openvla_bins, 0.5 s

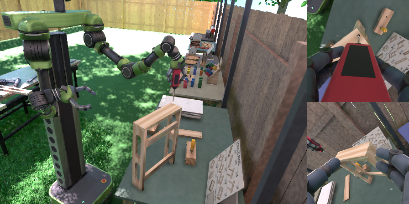R -310 -11 1007, 96 26 7, -20 88 -43, 54, tips 0 -36 145, 12 35 146, -12 35 146. L 135 -124 1250, -7 89 45, 99 1 14, 35, tips 0 26 143, 12 -26 146, -12 -26 146. Base. Camera 1867, 6 -89 -46

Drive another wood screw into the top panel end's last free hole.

128 128 128 128 128 128 111 128 128 128 128 128 128 128 128 128 127 133 131 128 128 128 40 128 128 128 128 128 128 128 128 128 128 128 128
